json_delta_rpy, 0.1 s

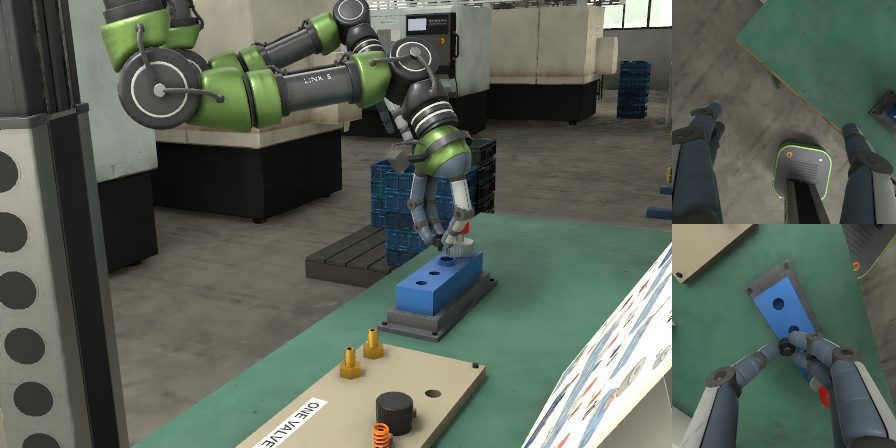R 524 -177 125, 0 0 -100, -56 83 0, 10, tips 0 -13 145, 12 14 147, -12 13 147. L 507 236 219, 37 7 -93, 8 -100 -4, 126, tips 0 75 145, 12 -74 147, -12 -74 147. Base. Camera 376 -1107 397, 0 97 -26, 100 -1 -3

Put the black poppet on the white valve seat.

{"right": {"position": {"x": 3.3, "y": 10.5, "z": -3.1}, "grip": 0.00}}
